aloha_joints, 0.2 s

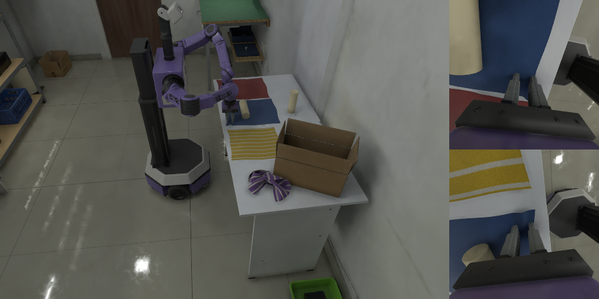R joints 136 68 40 130 72 90 117, 387 -263 13, 0 0 -100, -100 0 0, 21. L joints 119 1 64 98 98 75 -28, 391 -78 13, 0 0 -100, -100 1 0, 22. Torso joints 560. Base. Camera 240 -1696 1102, 6 73 -68, 100 -9 -1
[2.080, 0.016, 1.116, 1.705, 1.710, 1.313, -0.496, 0.23, 2.381, 1.187, 0.696, 2.273, 1.256, 1.574, 2.049, 0.23, 0.560, 0.000, 0.000, 0.000]

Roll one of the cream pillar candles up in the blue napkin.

[2.076, 0.007, 1.110, 1.688, 1.711, 1.322, -0.508, 0.20, 2.370, 1.178, 0.699, 2.259, 1.261, 1.564, 2.047, 0.20, 0.559, 0.000, 0.000, 0.000]
